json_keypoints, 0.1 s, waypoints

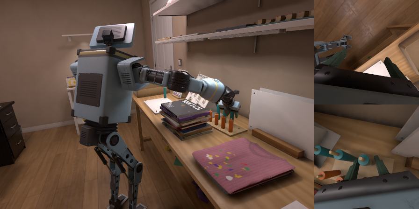R 330 -757 87, 58 -6 -81, -12 -99 -1, 46. L 363 295 296, 2 2 -100, 100 -2 2, 110. Base. Camera -791 -989 535, 77 56 -31, 56 -82 -7
{"right": {"points": [260.3, -749.8, 184.8, 333.7, -724.4, 87.6, 325.6, -789.8, 86.7]}, "left": {"points": [360.3, 292.9, 415.8, 428.1, 293.7, 297.4, 298.2, 296.3, 294.4]}, "base": [0.0, 0.0, 0.000]}

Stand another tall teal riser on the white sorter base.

{"right": {"points": [263.2, -749.6, 179.6, 336.5, -724.3, 82.2, 328.3, -789.8, 81.5]}, "left": {"points": [360.2, 293.0, 415.8, 428.0, 293.8, 297.4, 298.1, 296.4, 294.4]}, "base": [-0.3, -0.4, 0.000]}
